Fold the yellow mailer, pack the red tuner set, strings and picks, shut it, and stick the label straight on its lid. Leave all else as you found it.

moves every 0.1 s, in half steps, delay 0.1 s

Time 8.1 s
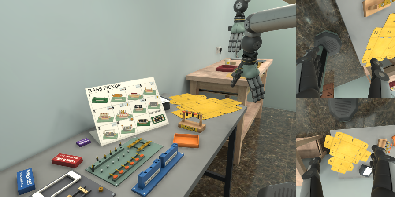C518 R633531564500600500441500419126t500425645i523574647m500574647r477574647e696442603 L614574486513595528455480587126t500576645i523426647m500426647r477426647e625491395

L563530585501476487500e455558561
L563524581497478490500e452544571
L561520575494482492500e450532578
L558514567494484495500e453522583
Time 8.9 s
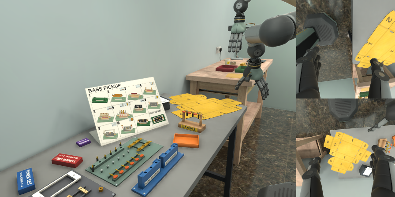C518 R634531564500600500441500419126t500425645i523574647m500574647r477574647e696443602 L638583516513596526431490571126t500576645i523426647m500426647r477426647e606505426

L523506518491488511500e472470581
L512506513492488513500e477464578
L505504507493490515500e484464570
L497502500494490516500e489460564
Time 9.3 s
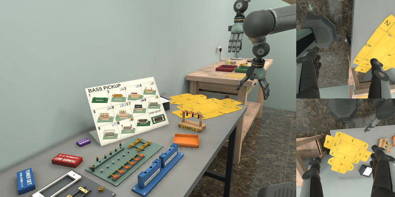C518 R634531564500600500441500419126t500425645i523574647m500574647r477574647e696443602 L641585519502598521425488565126t500576645i523426647m500426647r477426647e599499444

L490500497494490516500e493460559
L488500497496490515500e496458552
L487498495496492515500e496460550
L485496493498494514500e498466538
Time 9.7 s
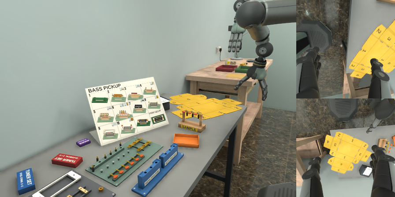C518 R634531564500600500441500419126t500425645i523574647m500574647r477574647e696442602 L638585518489598517423481560126t500576645i523426647m500426647r477426647e597490457

L484496494498494511500e499470530
L487496495499494508500e500476524
L492496496499496508500e502486520
L496496498e501492512
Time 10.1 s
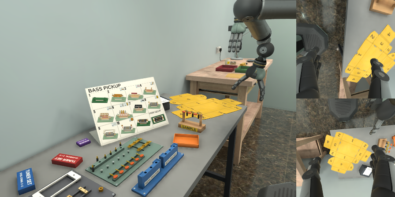C518 R634531564500600500441500419126t500425645i523574647m500574647r477574647e696443602 L634585517481597516422475557126t500576645i523426647m500426647r477426647e597483464

hold
hold
hold
hold
hold
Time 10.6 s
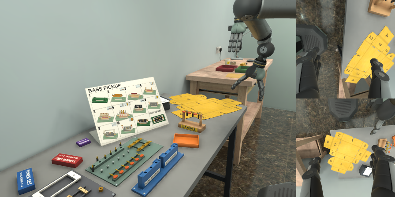C518 R634531564500600500441500419126t500425645i523574647m500574647r477574647e696443602 L633585517479597515422475557126t500576645i523426647m500426647r477426647e598482465

hold
L506498501
L507496500
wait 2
R508502504498502501500 L504500502
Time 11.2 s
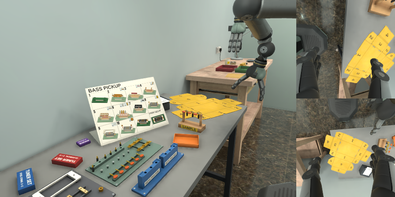C518 R634531564500600500441500419126t500425645i523574647m500574647r477574647e696443602 L634585517480597515422475557126t500576645i523426647m500426647r477426647e598482466

R513508508498504504500t500504500i500496500m500496500r500496500e511498512 L505502504
R519518513497506507500t500505500i500495500m500495500r500495500e522494521 L509506506501500502500
R527528520496508508500t500506500i500494500m500494500r500494500e532498531 L513508508
R534538527493512510500i500496500m500496500r500496500e540516550 L514512510501500502500
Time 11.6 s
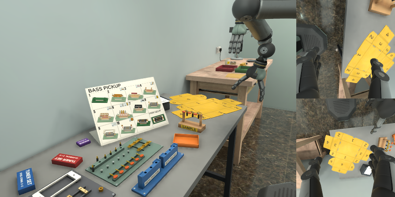C518 R636534566497600498439497421123t500429645i523569647m500569647r477569647e699442605 L635586518479597516422474557126t500576645i523426647m500426647r477426647e598483467

R539544531490516514500t500504500i500495500m500495500r500495500e548532564 L515514511501500502500
R544554537489518515500t500507500e557544573 L518516514502498503500
R548560540490518517500t500509500i500495500m500495500r500495500 L520518515
R552566542488520518500t500509499 L523520515501500502500
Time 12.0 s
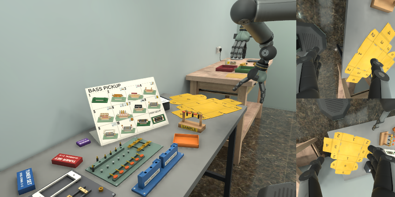C518 R644545573486599492430485430111t500435646i523564647m500564647r477564647e710447618 L638589520478596517422472556126t500576645i523426647m500426647r477426647e598486473

R555570542488522521500t500508499i500495499m500495499r500495499 L523522515502500503500
R556574544486524522500t500506499 L523524515
R559578544485524523500t500505500i500495500m500495500r500495500e614582556 L523524515502500503500
R556580544486524525500t500505500i500495500m500495500r500495500e622584543 L524524517502500503500
